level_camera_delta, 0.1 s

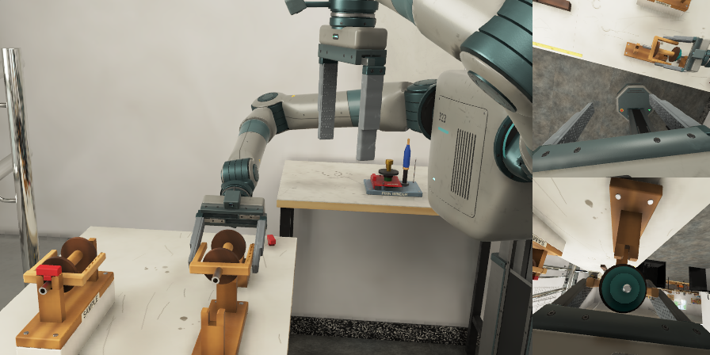R -68 462 1012, -7 42 -91, 100 0 -8, 109. L 122 183 845, 0 100 0, -30 0 95, 128. Base. Camera 1461, 1 28 96, 100 -3 0

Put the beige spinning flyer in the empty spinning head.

R500501495500500500491 L500500500 B500500500
